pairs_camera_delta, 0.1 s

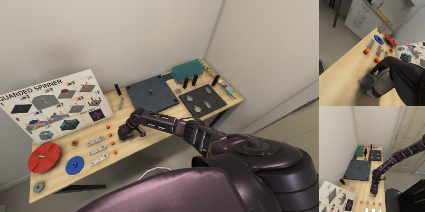R -182 179 704, 0 53 85, -94 30 -19, 22, tips 13 15 104, 13 63 105, 5 36 63, -8 34 56, -18 33 50. Base. Camera 1554, 0 -53 -85

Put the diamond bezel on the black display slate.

position x=+0 y=-1 z=+0 grip=-4 thumb thumb_x=+0 thumb_y=+5 thumb_z=+0 index index_x=+0 index_y=-4 index_z=+0 middle middle_x=-1 middle_y=+0 middle_z=+0 ring ring_x=+0 ring_y=+0 ring_z=-1 little little_x=+0 little_y=+0 little_z=-1
